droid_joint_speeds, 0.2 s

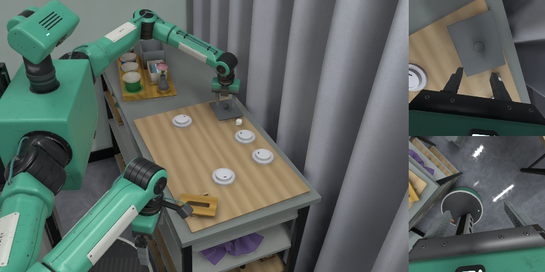R joints 121 85 -102 136 -74 102 -114, 356 -373 259, -1 0 -100, -23 -97 0, 110. L joints 97 61 -110 93 84 -79 110, 608 454 89, 4 16 -99, 97 -23 0, 56. Torso joints 626. Base. Camera 450 -998 1080, 4 78 -63, 100 -4 1

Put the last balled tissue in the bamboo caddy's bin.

[0.00, 0.01, 0.00, 0.01, 0.00, 0.00, 0.00, 0.00, -0.24, -0.44, 0.24, -0.73, 0.53, 0.10, -0.36, 0.49, 0.002, 0.000, 0.000, 0.00]
